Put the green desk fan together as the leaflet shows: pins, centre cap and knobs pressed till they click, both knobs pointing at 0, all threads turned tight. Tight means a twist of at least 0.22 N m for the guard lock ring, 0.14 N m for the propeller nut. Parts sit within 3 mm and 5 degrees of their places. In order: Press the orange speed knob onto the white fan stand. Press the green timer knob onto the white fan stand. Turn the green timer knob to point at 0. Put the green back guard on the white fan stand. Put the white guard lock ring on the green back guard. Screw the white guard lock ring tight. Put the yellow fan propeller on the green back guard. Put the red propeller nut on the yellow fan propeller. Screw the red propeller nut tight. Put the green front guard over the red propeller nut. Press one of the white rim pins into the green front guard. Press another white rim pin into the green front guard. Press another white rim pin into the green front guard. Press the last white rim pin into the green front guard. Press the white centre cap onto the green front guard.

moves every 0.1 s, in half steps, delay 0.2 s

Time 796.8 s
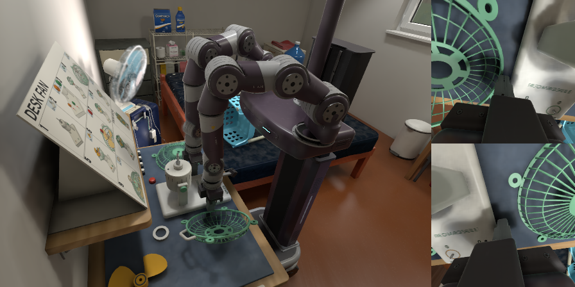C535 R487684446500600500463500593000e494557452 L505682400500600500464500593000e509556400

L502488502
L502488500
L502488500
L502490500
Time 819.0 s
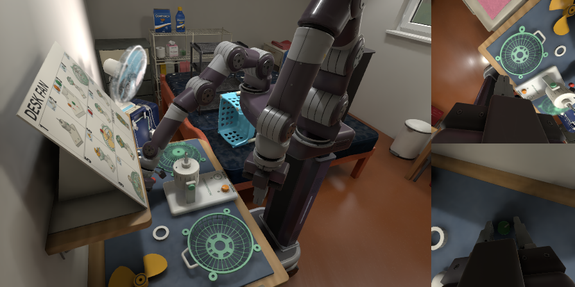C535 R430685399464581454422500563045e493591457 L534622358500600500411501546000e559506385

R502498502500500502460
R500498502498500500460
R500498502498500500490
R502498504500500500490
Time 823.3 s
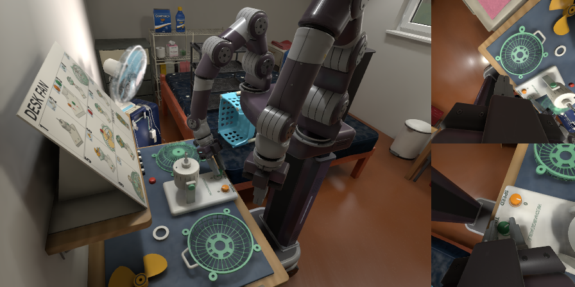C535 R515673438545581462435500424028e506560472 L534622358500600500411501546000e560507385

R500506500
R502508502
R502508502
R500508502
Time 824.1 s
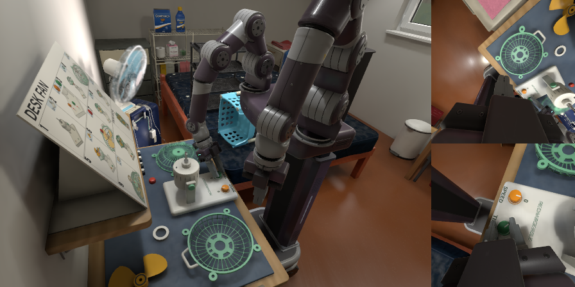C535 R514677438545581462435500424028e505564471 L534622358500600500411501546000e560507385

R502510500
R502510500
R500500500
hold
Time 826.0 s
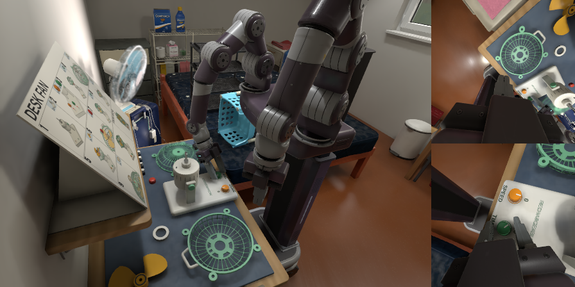C535 R514678438543583464436500424046e506563471 L534622358501600500411501546000e560507385

R496504506532500537500
R494504506532500537500
R494504506529500533500
R496502506523500527500
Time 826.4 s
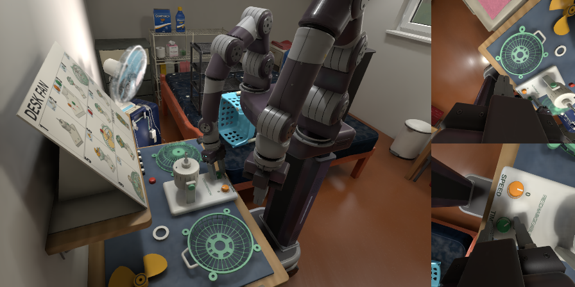C535 R513679439516598486435500424046e516554459 L534622358501600500411501546000e560507385

R498500504511500517500
R500500502504498506500
hold
hold
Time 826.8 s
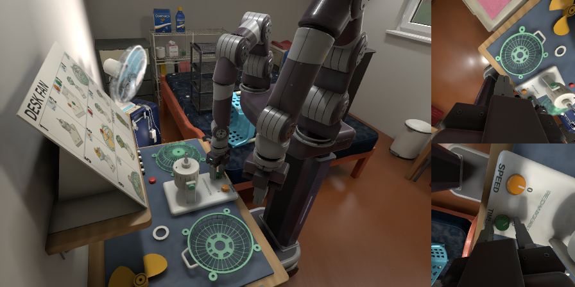C535 R512679439500600499435500424046e517553449 L534622357501600500411501546000e560506385

R502498502500500500477
hold
hold
hold
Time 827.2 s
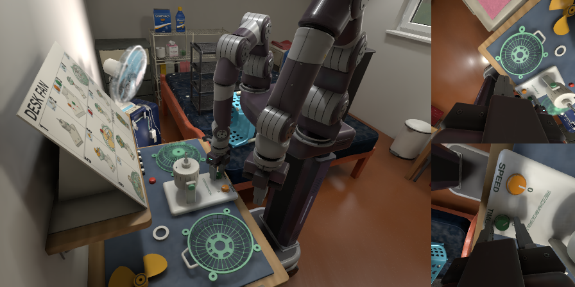C535 R512679440500600500436500424028e517553448 L534622358500600500411501546000e560507385

R498500500498504500500
R498500500500518500500
R498500500500536500500
R498500500500550502500
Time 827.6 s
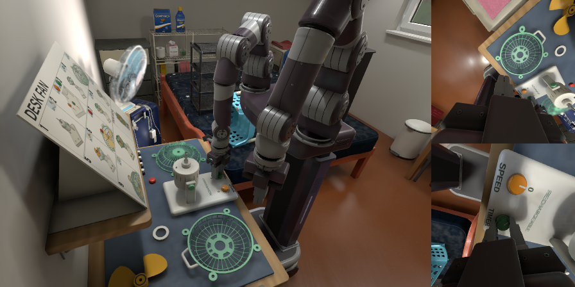C535 R512679440500600500434500425028e517553448 L534622358500600500411501546000e560506385

R498500500498558502500
R498500498498564500500
R498498498500570500500
R498498498500576502500
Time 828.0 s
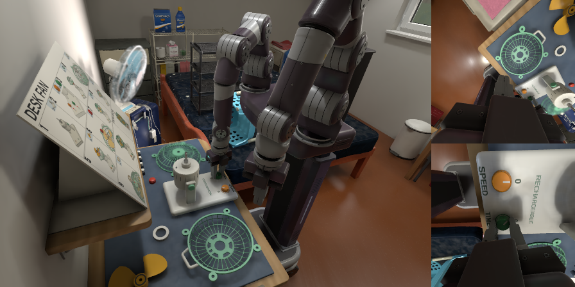C535 R513680440500600500408500460028e517553448 L535622358500600500411501546000e560507385

R496498498500580502500
R496498498500582502500
R496498500500584502500
R496498500498582500500
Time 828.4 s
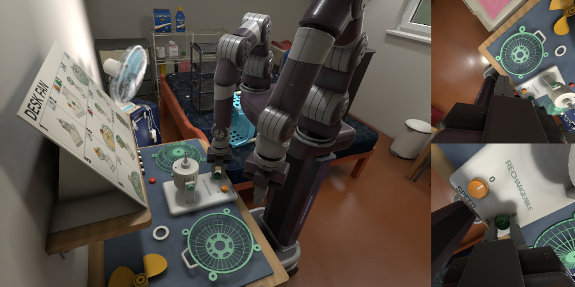C535 R513679440500600501400500508028e517553448 L535622358500600500411500546000e560507385

R496500500498580502500
R494500502500578502500
R494498502500576502500
R496498504500570502500
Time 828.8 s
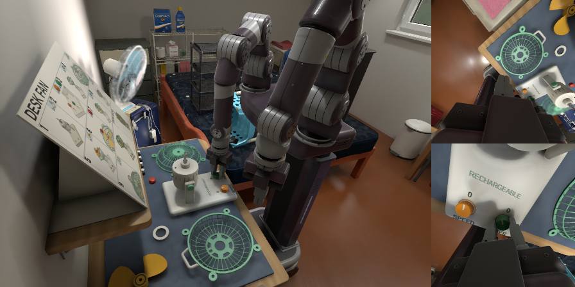C535 R513679440500600500426500567029e517553448 L535622358500600500411500546000e560507385

R498500504500562500500
R500500504500554500500
R500500504500546502500
R500498504500528502500
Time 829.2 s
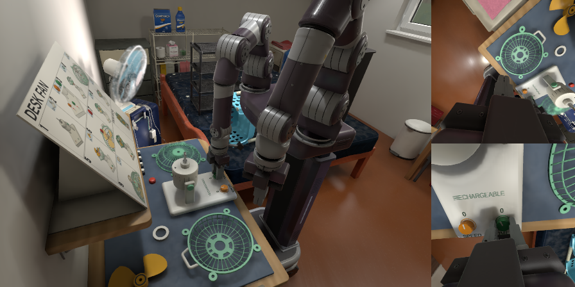C535 R512679439500600500463500593028e517553448 L534622358500600500411500546000e560507385

hold
hold
R500498506502500500518
hold
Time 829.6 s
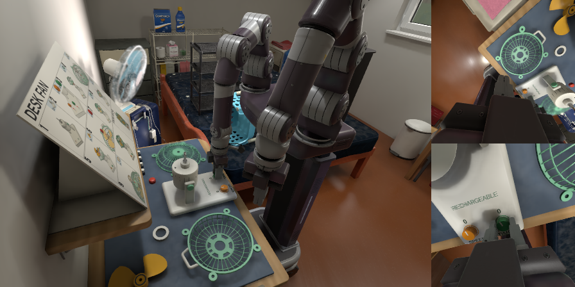C535 R512679439500600500475500597028e517553448 L534622358500600500411501546000e560507385

R502498504500500500500
R502500502
hold
hold
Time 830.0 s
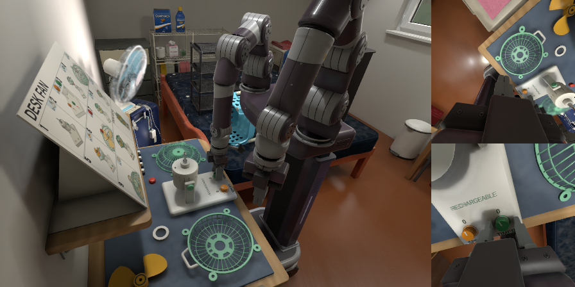C535 R512680440500600500475500597046e517553448 L534622358500600500411501546000e560507385

R502498502500500500477
hold
hold
hold
R500498502500504500500
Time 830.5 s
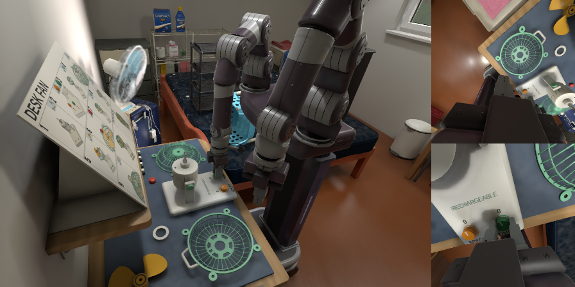C535 R512679440500600500475500597028e517553448 L534622358500600500411501546000e560507385

R502498502500518500500
R502498504500536500500
R502498504500554500500
R502500504500562500500
R502500504500566502500
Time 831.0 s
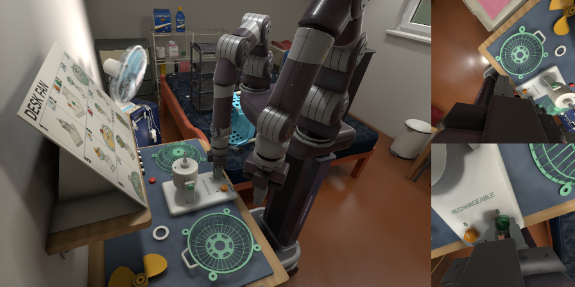C535 R512679440500600500488500599028e517553447 L534622358500600500411501546000e560507385

R502500506500566502500
R502498506500558500500
R502498506502548500500
R502498506502528500500
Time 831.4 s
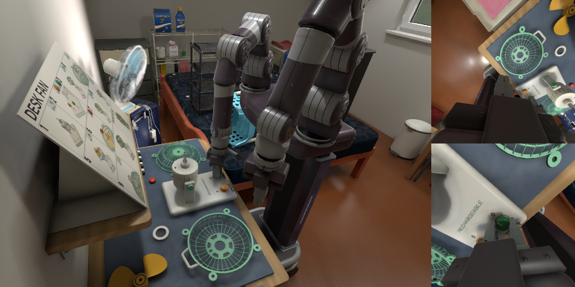C535 R512679439500600500539500592028e517553448 L534622358500600500411501546000e560507385

hold
hold
R504498506500502500518
hold
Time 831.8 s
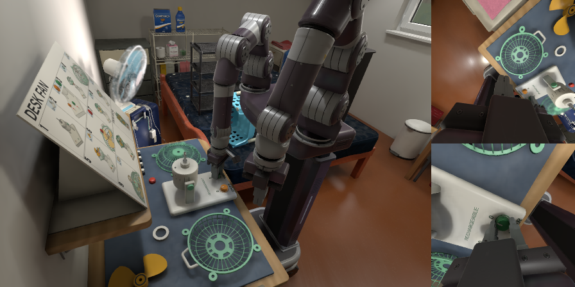C535 R512679439500600500554500584028e517553448 L534622358500600500411501546000e560506385

R502498506
hold
hold
hold
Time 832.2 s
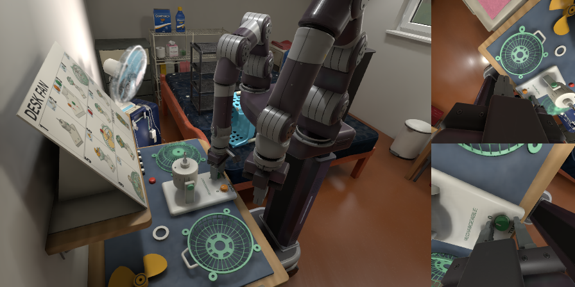C535 R512679440500600500555500584046e517553448 L534622358500600500411501546000e560507385

R502500502500500500477
hold
hold
hold
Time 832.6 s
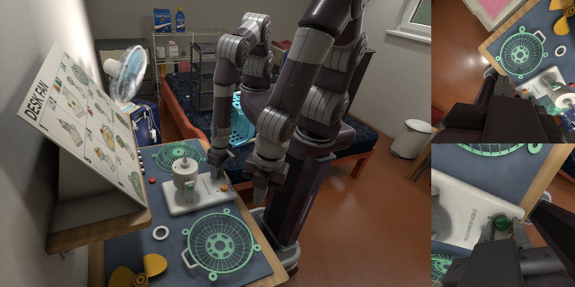C535 R512679440500600500555500584028e517553448 L534622358501600500411501546000e560507385

R502500504500496500500
R502500504500490500500
R502500504500488500500
hold
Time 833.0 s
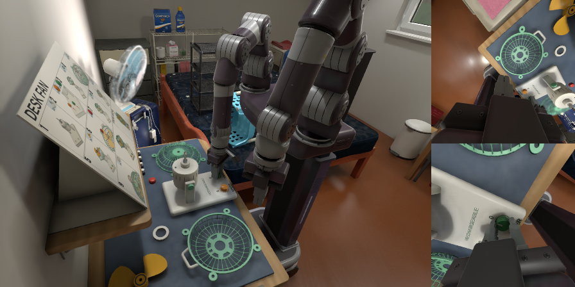C535 R512679440500600500553500585028e517553448 L534622358500600500411501546000e560506385

hold
hold
R502498504500500500518
hold
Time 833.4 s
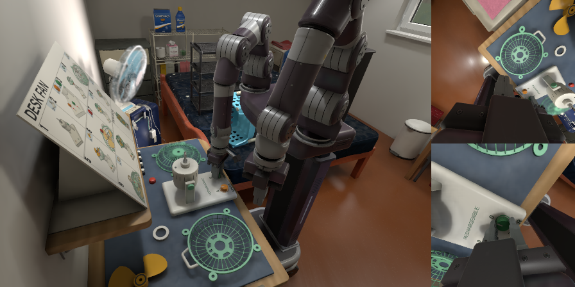C535 R512679440500600500549500587028e517553448 L534622358500600500411501546000e560507385

R502498502
hold
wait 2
R500482504500498500500
R498466508500492500500
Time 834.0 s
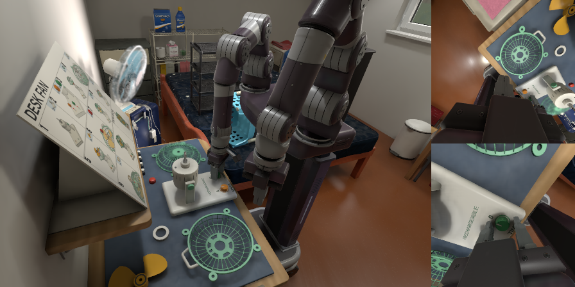C535 R512679440500600500549500587046e517553448 L534622358500600500411501546000e560507385

R487458519500472500500
R477456533500450500500
R472454541500432500500
R472454539500418500500
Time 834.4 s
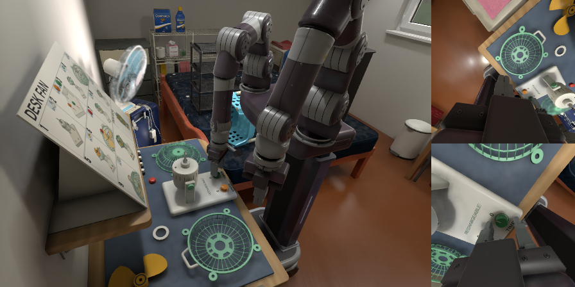C535 R511673442500600500541500591046e516547450 L534622358500600500411501546000e560507385

R479460527502412500500
R487470513502410500497
R498482500502410500497
R507490488500410500500
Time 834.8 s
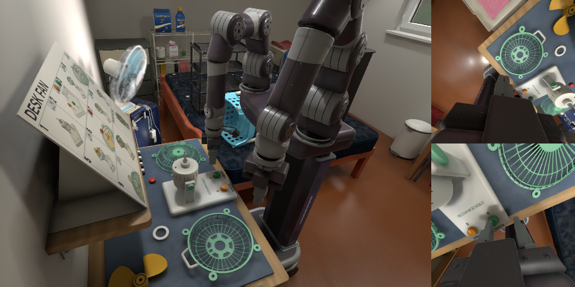C535 R505664449500600500484500599046e512537456 L534622358500600500411501546000e560507385

R513496477500410500497
R517498471500412500492
R520500465500412500500
R522500461498412500496
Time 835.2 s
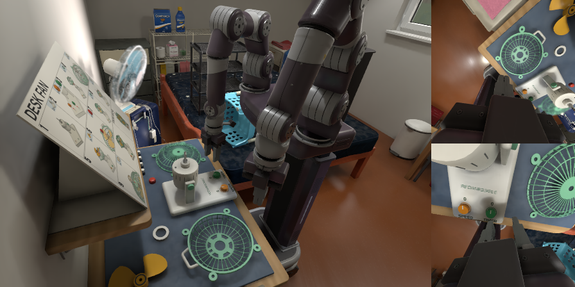C535 R506661445499600500420500560035e513535452 L534622358500600500411501546000e560507385

R522502455496412500500
R522502449496414498500
R523504443494414498500
R523506439492412498500
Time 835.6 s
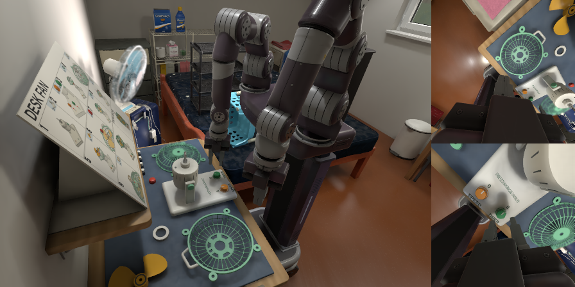C535 R511662436500600499400500497031e517535445 L534622358501600500411501546000e560506385

R521508431490412496500e511514466 Le500502500
R519510427490414494500e505518466
R518512419490414490500e504526466 Le500502500
R514514413492414490500
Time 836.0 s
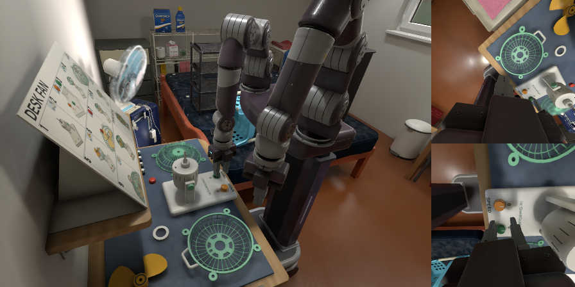C535 R516664422505600495423500436031e520539437 L534622358501600500411501546000e560507385

R500514410496416496500
R484514411498418504500
R469512423499430512500
R463512436497444518500
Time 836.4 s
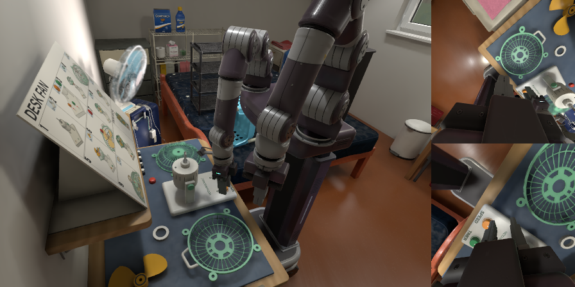C535 R518668403512599498479501402031e521548429 L534622358500600500411501546000e560507385

R468514459497462516500
R479516477498480510500
R490510490498492506500
hold
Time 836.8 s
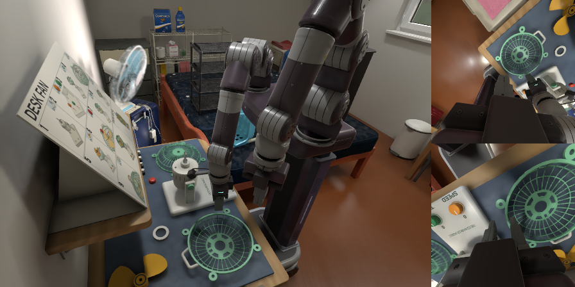C535 R512671392502600501515501401031e522554426 L534622358500600500411501546000e560507386

hold
hold
hold
hold
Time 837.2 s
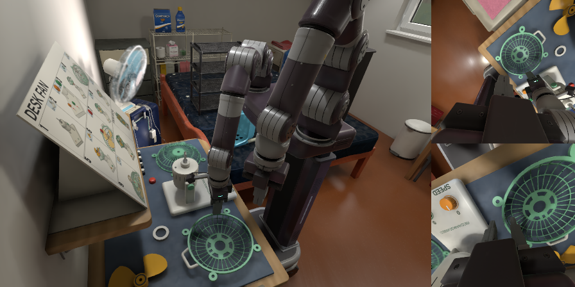C535 R510672390500600500518501402031e523556426 L534622358500600500411501546000e560507385

hold
R498518500498498500500
R496536498
R498540500
R500534502
R500520502
